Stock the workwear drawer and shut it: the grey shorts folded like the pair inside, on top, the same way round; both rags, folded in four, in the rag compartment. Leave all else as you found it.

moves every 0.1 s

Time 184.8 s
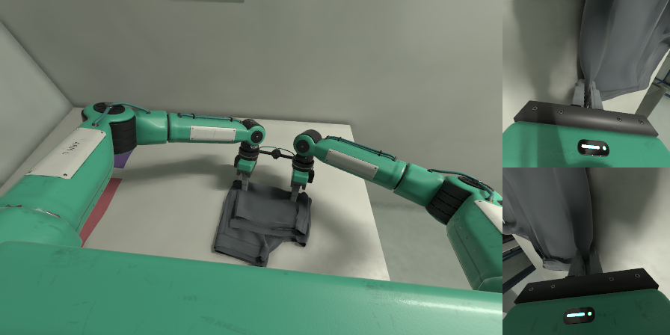C555 R537669330490591459522542588012e615606296 L494669342490590458478457412008e419585332 E506554

R500485501508502498500 L499488501509502498500
R499482501507502498500 L499484501508501498500
R499479501507501498500e507488503 L500481501508501498500
R500478500508501498500 L500479501508501498500
R500476500509501498500 L500476501509501497500
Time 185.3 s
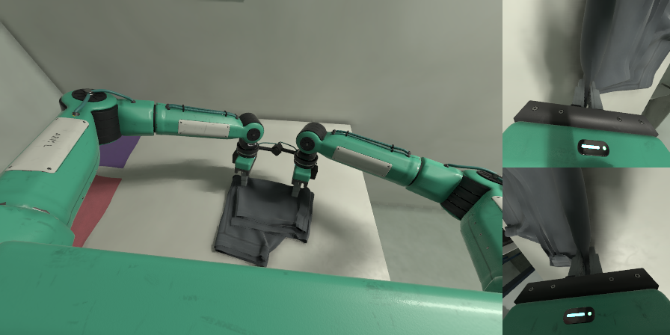C555 R537659331492596473526528593012e619600296 L494659343493596473475472407008e414577333 E506554

R500472501510500497500 L500473501510501497500
R500468502510500496500 L500469501511500497500e490477501
R500465502511500497500 L500466501511500497500
R500463501511500497500 L499463501511500497500
R500462500511500497500 L500462501511500497500
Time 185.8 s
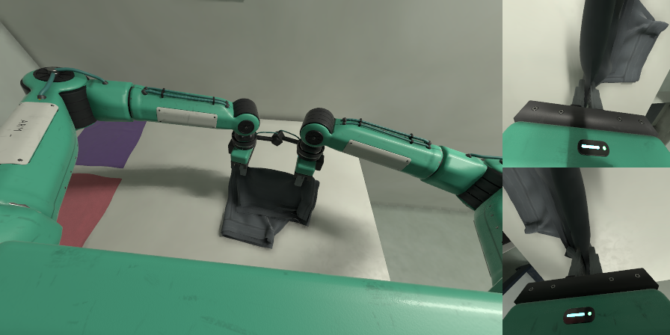C555 R537641332498600493527507596012e623592298 L494642344498600494474493404008e406566333 E506554

R499461501511500497500 L500461502511500497500
R499461501510500496500 L500461502511500497500
R499461502510500497500e498490506 L499460502510500497500e491475497
R498459503510500497500e497477510 L498458503510500497500
R497456503509500497500e497467513 L497456504510500498500
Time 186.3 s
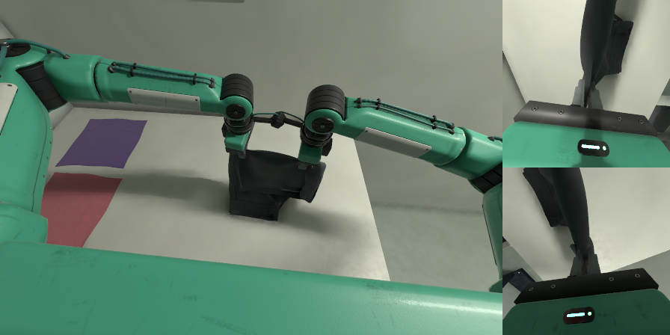C555 R536620334504599513526486596008e623583302 L494620346504599513474514404008e400553331 E506554

R496454504509500497500e496457514 L495455504509500498500
R494456505509500497500e495456513 L494457505509500497500
R493459506510500497500e494455511 L493460506510500497500
R492466506509500498500e491467509 L493467507510500498500
R492474506509500498500e489476508 L492474507509500498500
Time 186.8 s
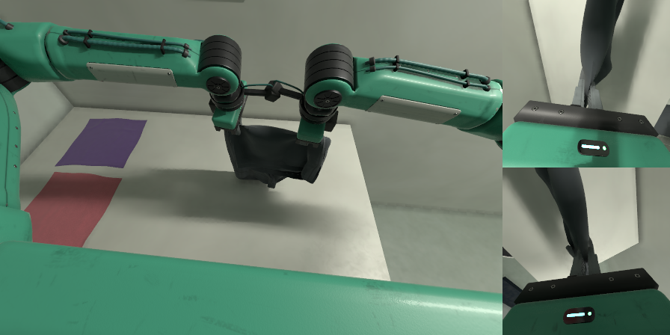C555 R533599338508595530525469592008e620560308 L490599349508595530475531408008e394541327 E506554

R490482507506501498500e490480508 L491481507506501498500
R487487507504501499500e487476508 L488487507504501499500
R484490507e484483509 L484490507
R481491507502501499500e482490511 L481491508502500500500
R478490509e476494513 L478491510502501499500
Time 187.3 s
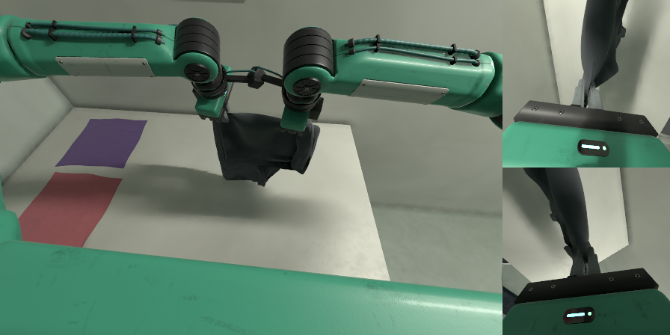C555 R525594342511593535526463589008e612551313 L482593354510593536474537411008e386539322 E506554

R475492510502501500500e475496513 L475493510502501499500
R472493510502500500500 L472493511502501500500
R470494511503500499500 L471493512503501500500
R468494512503501499500 L469494514
R466495512 L467495514502500499500
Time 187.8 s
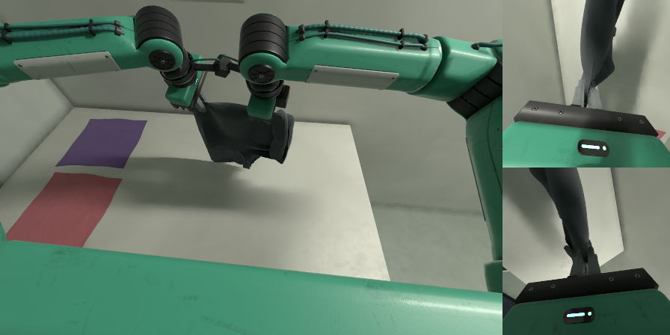C555 R509591349512592538527460588008e596548320 L466591362511591539473540412008e373541312 E506554

R464496513502501500500 L465496515502500499500
R466497513 L466497514502501500500
R479498508502500500500 L479498508502501500500
L494498502
hold
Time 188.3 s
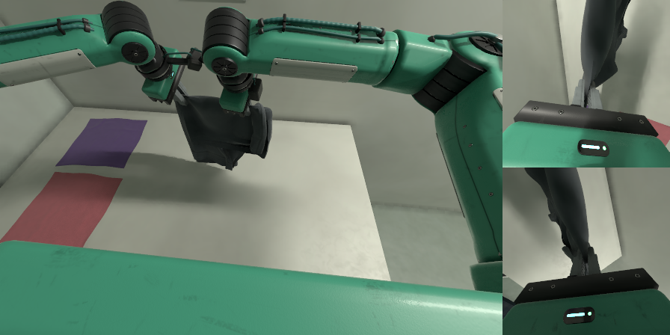C555 R498590354513591540527458587008e583547324 L455590367513590541473543414008e365544304 E506554

hold
R500499498
hold
L499499498
hold
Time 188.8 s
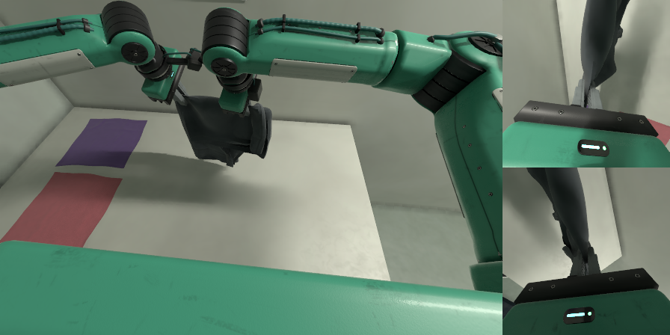C555 R497590354513591540527458587008e583547324 L455590366513590541473543414008e364544304 E506554

hold
hold
hold
hold
hold
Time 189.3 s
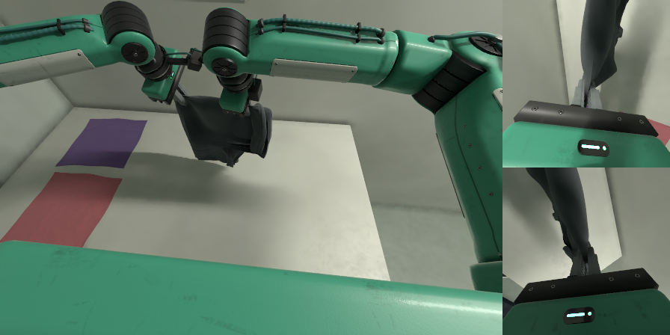C555 R497590354513591540527458587008e583547324 L455590366512590541473543414008e364544304 E506554

hold
hold
hold
B496503501
B489507504
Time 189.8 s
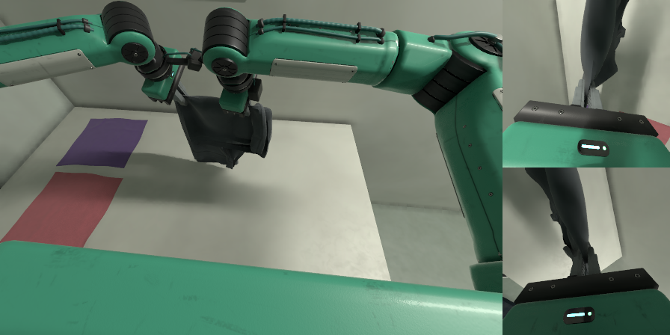C555 R497590353513591540527458587008e582547323 L455590366512591541473542414008e364544304 E506554

B482511506
B475515508
B468519511
B462523513
B457526514
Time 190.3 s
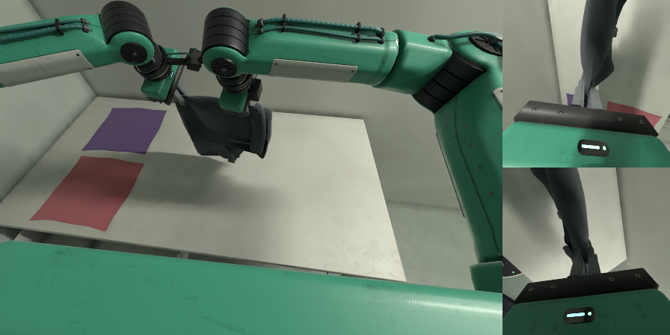C555 R497590353513591540527458587008e584547325 L455590366512590541473543414008e366544306 E506554

B452529516
B447531518
R501498498 B444533519
B442534519
B440536520
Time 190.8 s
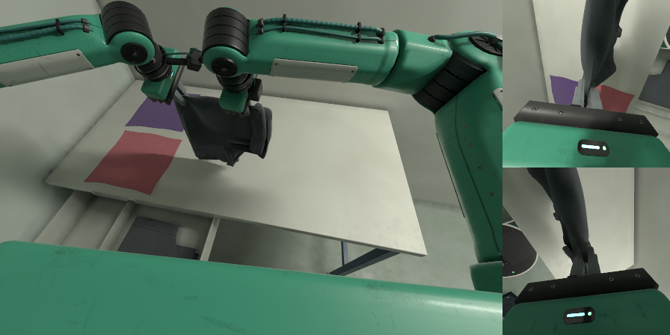C555 R497590354513591540527458587008e586547326 L455590366512590541473543414008e367544308 E506554

B439536520
B439536520
B440535520
B442534519
B445532518
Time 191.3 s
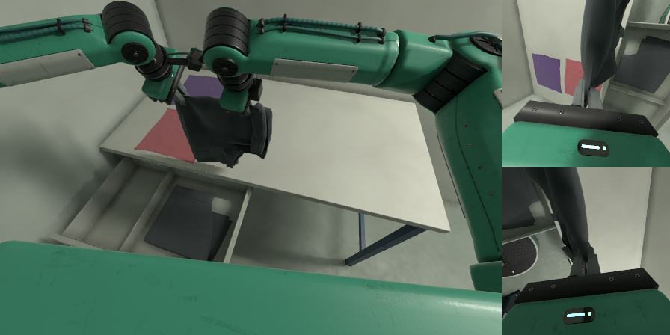C555 R497590354513591540527458587008e586547326 L455590367513590541473543414008e367544308 E506554

B449530517
B454528516
B459525514
B465522512
B471518510
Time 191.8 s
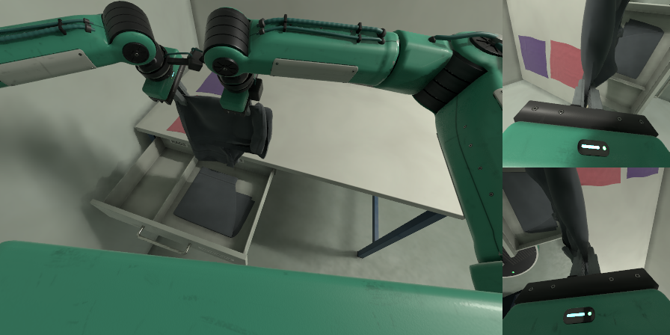C555 R498590354513591540527458586008e585547326 L455590367513590541473543414008e366544307 E506554

B477513508
B484509505
B492505503
hold
hold
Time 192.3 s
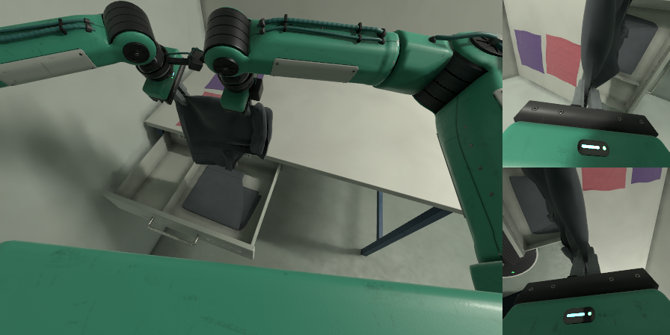C555 R498590354513591540527458587008e583547324 L455590367512590541473543414008e365544305 E506554

hold
hold
hold
R501499498
E502501
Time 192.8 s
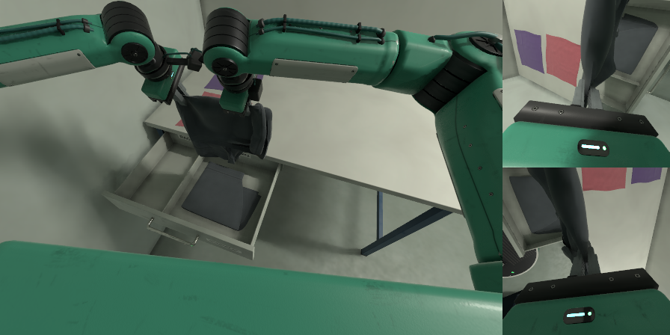C555 R497590354513591540527458587008e583547324 L455590367513590541473543414008e364544304 E506554

L502500500 E515505
E531510
E538512
hold
hold
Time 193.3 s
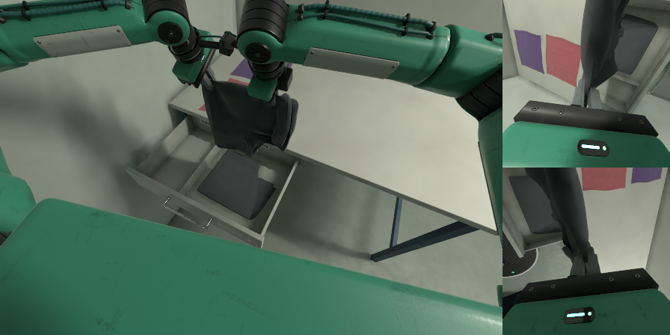C558 R515589354518591538539458582008e595546312 L474589372518590539461543418008e376543322 E514557

hold
hold
hold
hold
hold
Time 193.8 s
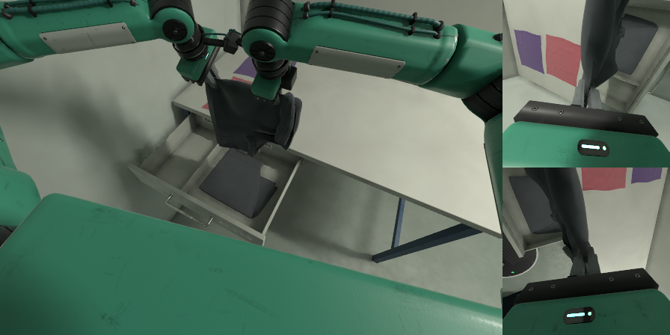C558 R516589354519591538540458582008e596546311 L476589372518590539460543419008e377543324 E514557

hold
hold
hold
hold
hold
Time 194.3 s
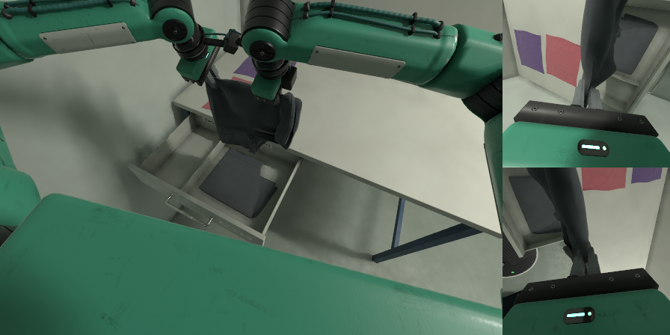C558 R516589354519591538540458582008e596546311 L476589372518590539460543419008e377543324 E514557

hold
hold
hold
hold
hold
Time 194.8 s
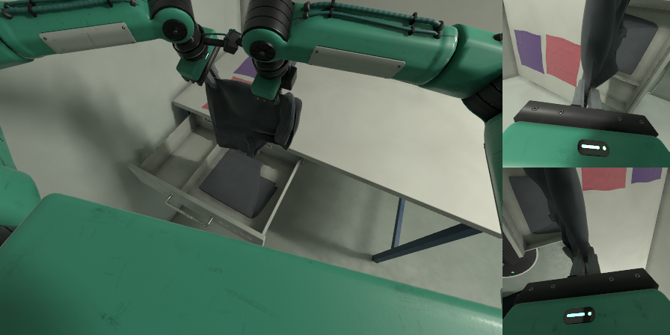C558 R516589354519591538540458582008e596546311 L476589372518590539460543419008e377543324 E514557

hold
hold
hold
hold
hold
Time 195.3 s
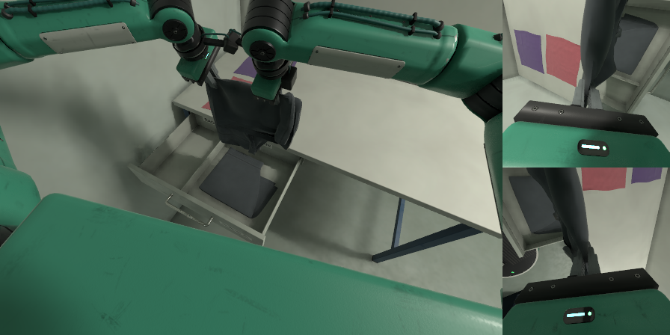C558 R516589354519591538540458582008e596546311 L476589372518590539460543419008e377543324 E514557

hold
hold
hold
hold
hold
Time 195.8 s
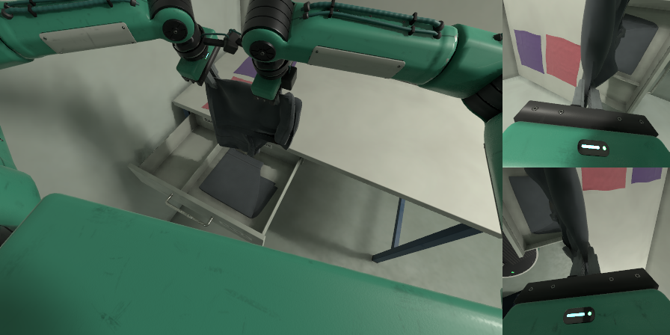C558 R516589354519591538540458582008e596546311 L476589372518590539460543419008e377543324 E514557

hold
hold
hold
hold
hold
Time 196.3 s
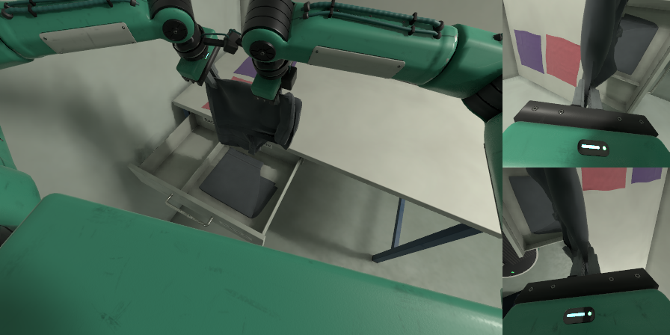C558 R516589354519591538540458582008e596546311 L476589372518590539460543419008e377543324 E514557

hold
hold
hold
R501500500 L501499500
R501507508500501500500 L502506510500501500500
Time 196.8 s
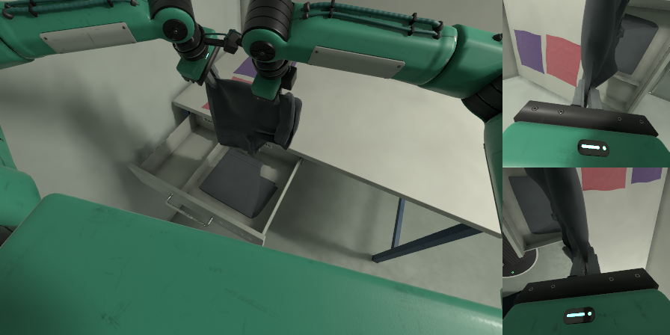C558 R516590354519591538540458582008e596547312 L476590373518590539460543419008e377543324 E514557

R502514516500502500500 L504515520500502500500
R502519520 L505520525
R502520519501502500500 L504520524500502500500
R503520517501502500500 L504519521
R502520514501502500500 L504520518501502499500
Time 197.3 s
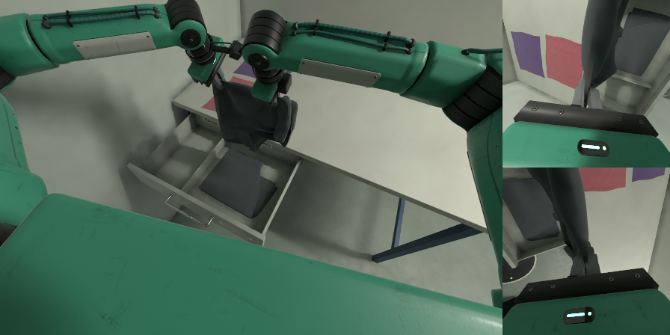C558 R517601365520591537543458580008e593552312 L478601386520591537457542420008e381548327 E514557

R502521512501502500500 L504521516501502499500
R502522511500502500500 L503522514501502500500e510506507
R503523509500502500500 L503522510501502500500e508508506
R504523506 L504522507e507509505
R503524504501501500500e498514500 L503524505500501500500e507511505
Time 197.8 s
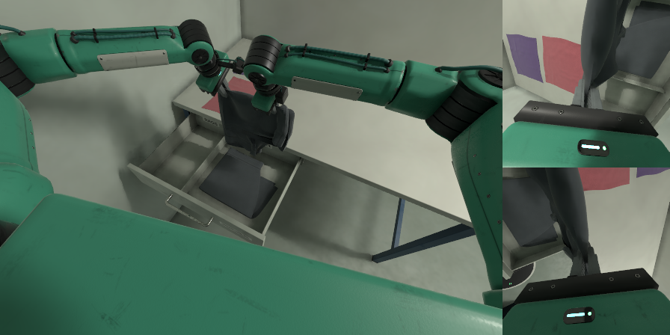C558 R518614370522591536545458579008e591558313 L479614393521591537455543422008e385552330 E514557

R503527502e498513500 L503525503e507513506
R502526503 L503526502
R502530502 L502530501
R502529502 L502529502
R502529501 L502528501
